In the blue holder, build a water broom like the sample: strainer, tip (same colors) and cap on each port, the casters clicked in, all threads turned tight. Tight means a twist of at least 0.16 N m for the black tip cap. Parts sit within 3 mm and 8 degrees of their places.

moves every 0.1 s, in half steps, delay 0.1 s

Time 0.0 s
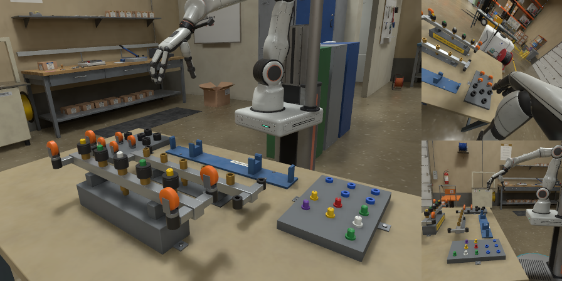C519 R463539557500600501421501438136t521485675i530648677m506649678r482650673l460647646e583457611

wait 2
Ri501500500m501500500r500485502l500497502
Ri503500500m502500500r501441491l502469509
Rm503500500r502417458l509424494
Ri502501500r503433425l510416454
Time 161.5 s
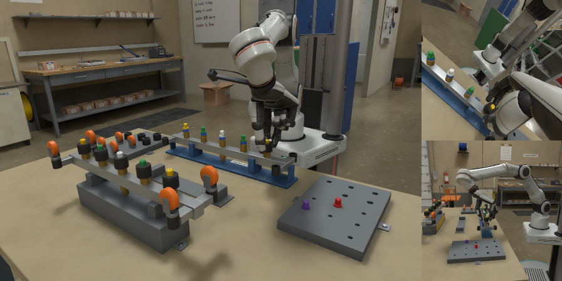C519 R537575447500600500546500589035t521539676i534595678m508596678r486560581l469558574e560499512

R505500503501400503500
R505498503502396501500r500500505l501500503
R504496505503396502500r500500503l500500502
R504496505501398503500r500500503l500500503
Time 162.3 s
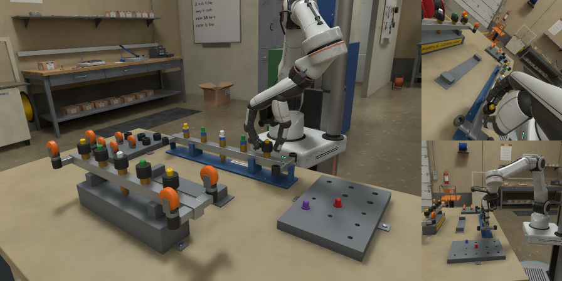C519 R538575447500600501413499550036t521538677i534595678m509595678r486557593l469556584e576484534

R501496506497406501500
R501498506497410501500
R500498507497412501500
R501496506496416499500
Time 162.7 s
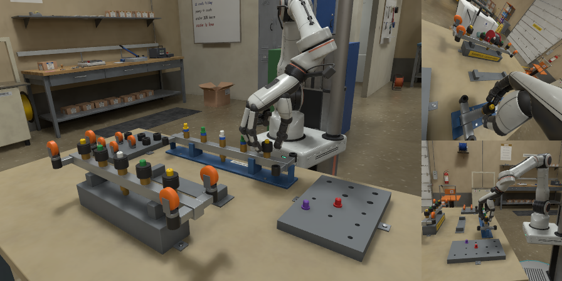C519 R538575447499600502402500481036t521538677i534595678m509595678r486557594l470556584e578478556

R501496506496424499500
R499496504496436499500
R498498503497448498500
R498498503497458498500
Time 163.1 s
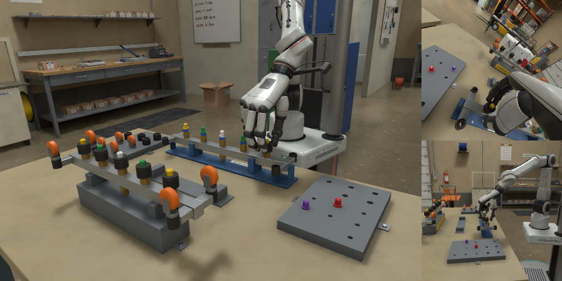C519 R538575448499600502432501427036t521538677i534595678m509595678r486557594l470556584e580478571

R498498503497464501500
R498496503497466501500
R498496503498468499500
R498498503497470498500
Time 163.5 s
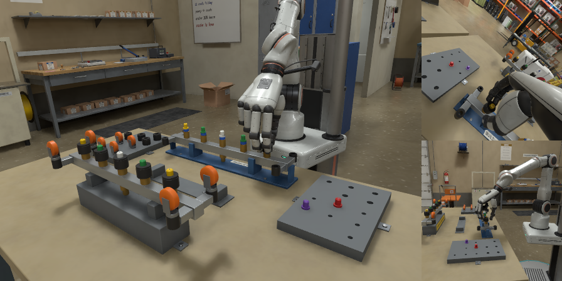C519 R538575448499600502455501411036t521538677i534595678m509595678r486557594l470556584e581478572

R499498502497472498500
R499498502498472499500
R499498502501472498500
R499500502499470497500
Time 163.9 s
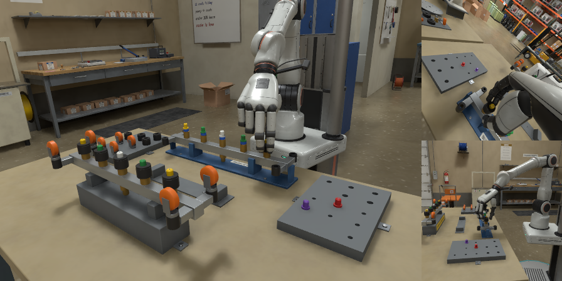C519 R538575448499600501473501404036t521538677i534595678m509595678r486557594l470556584e581478572

R496500502498468499500
R497498501498464499500
R499498502499460497500
R499500502499456497500
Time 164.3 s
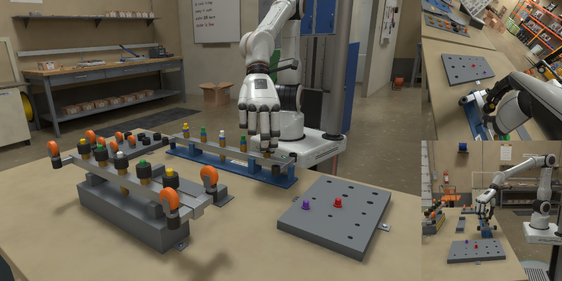C519 R537575448499600501499501400036t521538677i534595678m509595678r486557594l470556584e579477568

R497500501499452497500
R497500501501446498500
R497500501501440498500
R499500502501434498500
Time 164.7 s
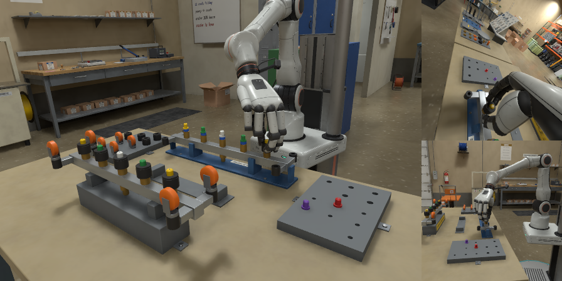C519 R537575448499600501535501406036t521538677i534595678m509595678r486557594l470556584e574478560

R499500502501428498500
R497500501501424498500
R497500501504422498500
R497500501504420498500
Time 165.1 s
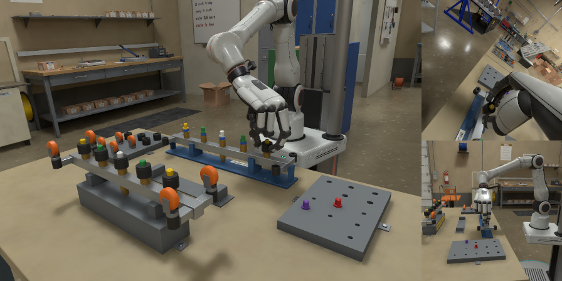C519 R537575448499600499583501444036t521538677i534595678m509595678r486557594l470556584e562483543

R500502500504426498500
R500502500504454498500
R501500503506486499500
hold
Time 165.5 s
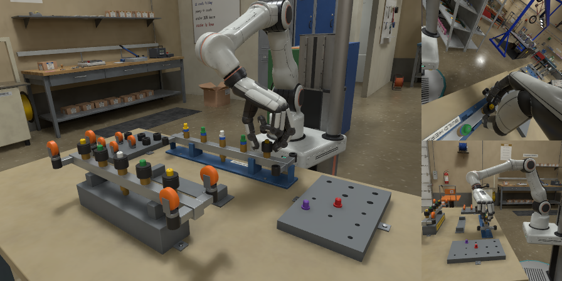C519 R537575447500600499599500483036t521538677i534595678m509595678r486557594l470556584e557487534

hold
hold
R501498503500500500500
R501498503500484500500
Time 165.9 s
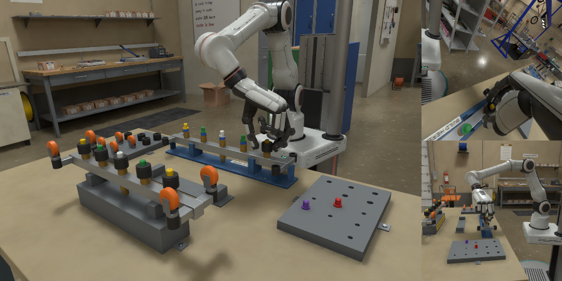C519 R537575448500600501599501483036t521538677i534595678m509595678r486557594l470556584e557488533

R501498503500456500500
R500500500500452500500
hold
R501498503502494501500
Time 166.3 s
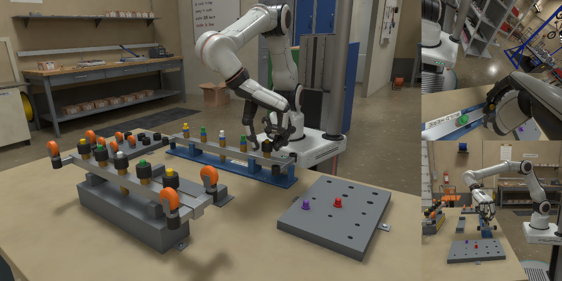C519 R537575447500600501600500509036t521538677i534595678m509595678r486557594l470556584e555491528

hold
hold
R501500503500502500500t500506500i500495500m500495500
R502500501500506500500
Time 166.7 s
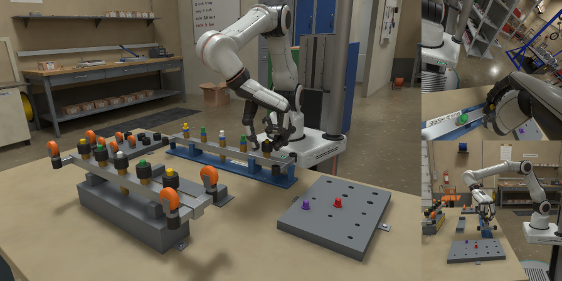C519 R537575447499600501600501510035t521538677i534595678m509595678r486557594l470556584e555491527

R501498503500508500500t500505500i500495500m500495500
R499496504500506500500t500502499i500500499m500499499
R499498504500506500500t501507498i499497499m499497498r500501497l500500498
R501498503500512500500t501513496i499494498m499494497r500500496l501500496
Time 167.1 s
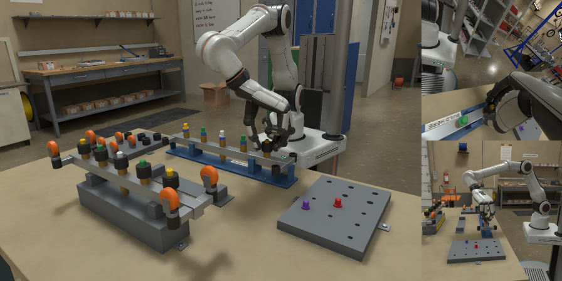C519 R537575447499600502600501505026t522544677i534591678m509591678r486557594l470556584e555491527

R499496504498536499500t501514496i499493498m499492497r500500496
R499496504497560501500t501512496m500494498r500500496l501501496
R501496506497576501500t501510498i499495499r500500496l501501496
R501496506497584501500t502511497i499494499m500494498r499500496
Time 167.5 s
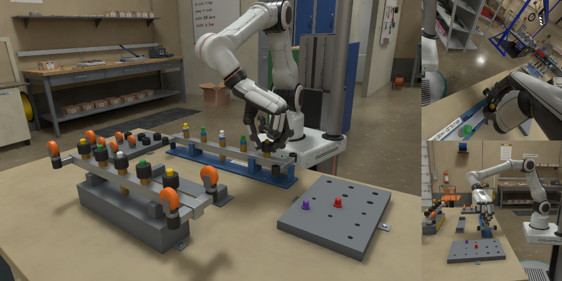C519 R537576447499600502596501473023t521546676i534590677m509590677r486557588l470556579e557487533

R501496506497586501500t502514496i499493498m500493498r499501496l500501497
R501496506496582502500r500501496l500501497
R501496506496578502500t502515496i499492498r500501496l500501497
R501496506496572502500r500501497l500501497
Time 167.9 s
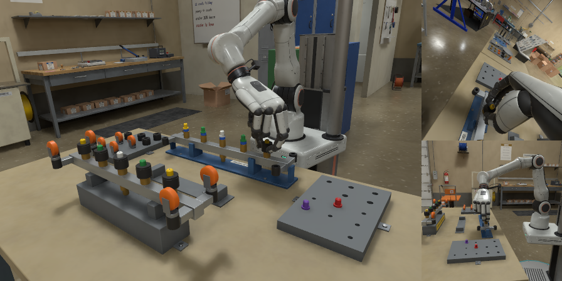C519 R537576448501600503561502421022t521546676i534589677m509590677r486558583l470558575e566480549

R501496506496566502500
R502496504498560503500t502514496m500492497r499502498l500501499
R502496504498554503500
R502498504498548503500t502512497i498493498m500493498r499502499
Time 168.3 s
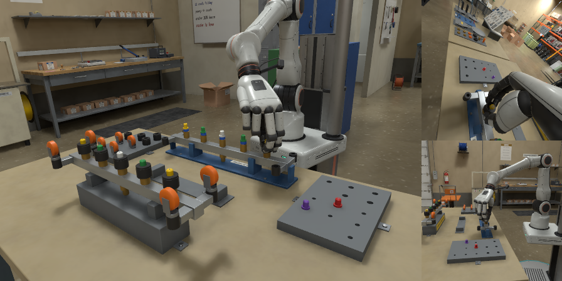C519 R538575448501600502512502401022t521546676i534589678m509590677r486559580l469559573e577478564

R501496503499542502500i498494498r500502499
R501496503499538502500t502511497m499494498
R501498503501536503500
R501498503501532503500t502510497i499494499
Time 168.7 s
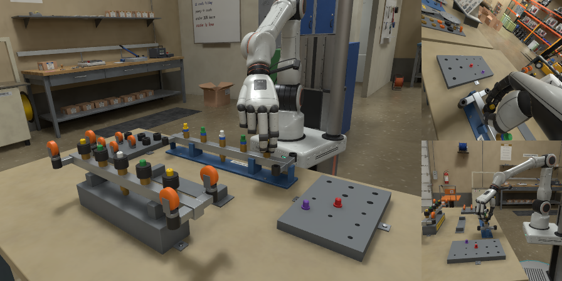C519 R538575448501600501481501402023t521545676i533590678m508589678r486561579l469559572e580477570

R501498503501530503500m500495498
R501498503501530503500t502511497
R502498501499530502500i499494498
R502498501500530500500
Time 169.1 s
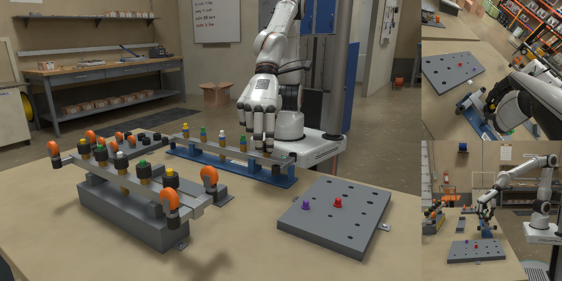C519 R538575448500600500459500409023t521545676i534589678m509589678r486561579l469559572e581478572

R501498503502532501500t501510497
R502498501502536501500
R500498500500540500500
R500498500500546500500t502512497m500494498
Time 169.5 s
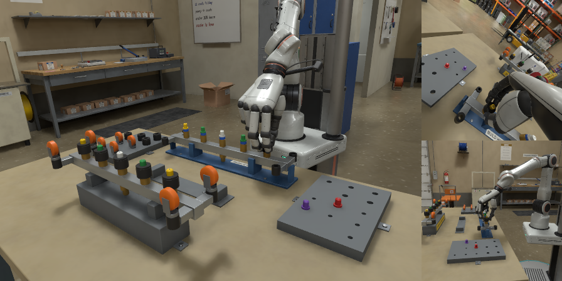C519 R538575448500600500436500423023t521545676i534589678m509589677r486561579l469559572e580478572

R502498501502556501500t502513497i499494498
R500498500502568501500t502514496i499493498
R500498500502580501500t502513497m500493498
R501498498502588501500t502512497m500494498
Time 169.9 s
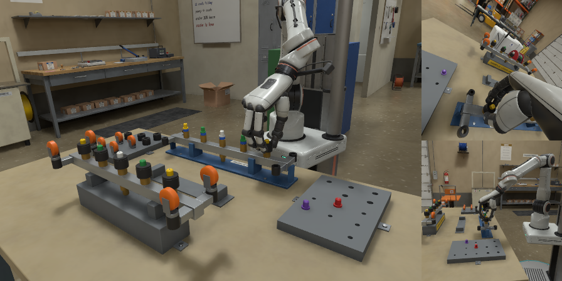C519 R538575447499600499407499464023t521545676i534589678m509589678r486561579l469559572e579478563

R501498498503592499500
R501498498503596499500t502511497i499495499m500495498
R500500500504600498500t502510498
R500502500504602498500t502509498
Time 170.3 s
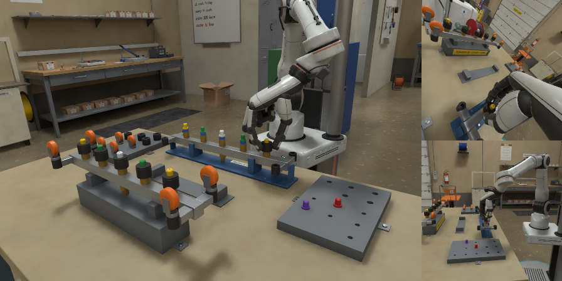C519 R538575447498600499406499535023t521545676i534589678m509590678r486561579l469559572e577482541

R500500500504604498500t502508498i499496498m500496498
R500500500502606497500t502507498i499497499m500497499
R498502499502608497500t502506498
R500502500501608496500t502507498i499496499
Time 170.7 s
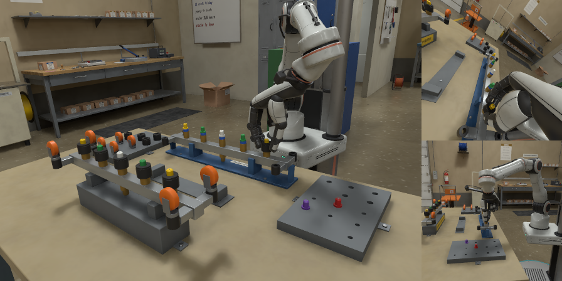C519 R537575447497600500450499587024t521545676i534590678m509590678r486561579l469559572e574489524

R499502502499610497500t502508498i499495499m500496498
R499500502499608497500t502510498m500495498
R499498502499600494500
R499498502499590494500i499494498
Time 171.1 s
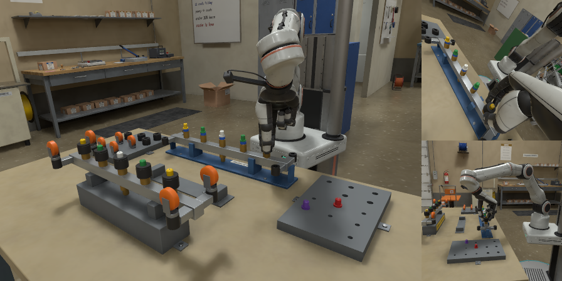C519 R537575446496600501529500596023t521545676i534590678m509590678r486561579l469559572e564498512

R498498503498580496500i499495498
R501498503498570496500t502508498
R501498503495542497500t502507498i499496499
R501498503495514497500
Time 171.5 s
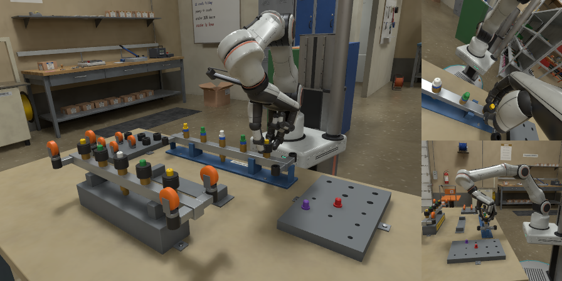C519 R537576447498600503577500564023t521545676i534589677m509590678r486561579l469559572e556499515

Rt502508498i499495499
Rt502506499i499496499m500497499
R502498501498504499500
R501498503498526499500
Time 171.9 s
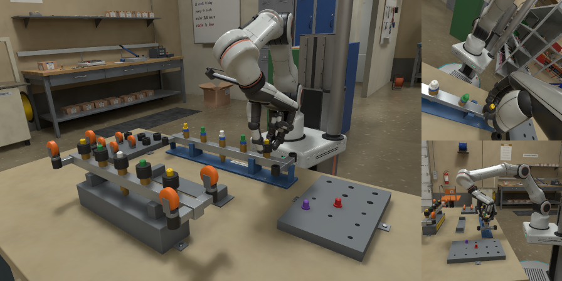C519 R537576447499600501578500562024t522545677i534590678m509590678r486561579l469559572e556498516

R499498502498544499500
R499498502498534499500
Rt501507498
Rt501508498m500496499
